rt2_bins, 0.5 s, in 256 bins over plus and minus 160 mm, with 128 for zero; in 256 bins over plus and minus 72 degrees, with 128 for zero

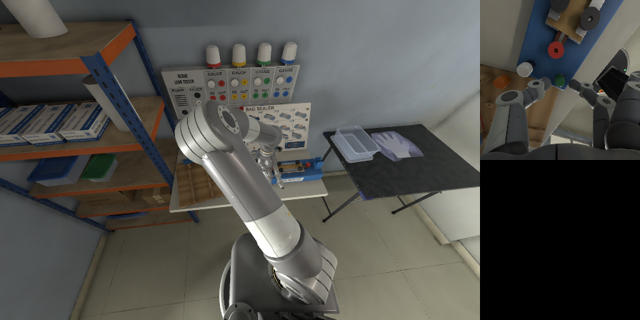R 508 45 939, 0 0 -100, -85 -53 0, 33, tips 0 -30 176, 30 123 158, 0 27 178, -30 124 158. Base. Camera 15 158 1683, 61 1 -79, 2 -100 0

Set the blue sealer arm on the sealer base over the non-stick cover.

0 131 134 140 128 128 137 200 128 128 128 128 129 127 128 128 128 128 128 128 128 128 128
